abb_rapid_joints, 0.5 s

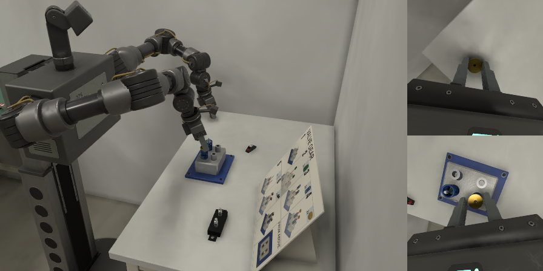R joints 110 -12 -103 90 -66 0 -17, 502 125 119, 29 18 -94, 51 -86 -1, 34. L joints 119 83 -130 117 -71 -19 -22, 406 567 19, 25 19 -95, 60 -80 0, 26. Torso joints 722. Base. Camera 848 -981 830, -26 83 -50, 95 30 0
T_ROB_R: MoveAbsJ [109.6,-11.8,-103.2,90.2,-66.3,0.0,-16.8], vmax, fine, tool0;
T_ROB_R: g_MoveTo 33.7;
T_ROB_L: MoveAbsJ [118.7,82.9,-130.4,116.7,-71.2,-19.0,-22.2], vmax, fine, tool0;
T_ROB_L: g_MoveTo 26.2;
Set_torso [722.4];
Set_base [0.0,0.0,0.0];

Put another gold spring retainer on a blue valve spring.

T_ROB_R: MoveAbsJ [110.5,-11.9,-102.6,89.2,-66.7,1.2,-17.4], vmax, fine, tool0;
T_ROB_L: g_MoveTo 0.0;
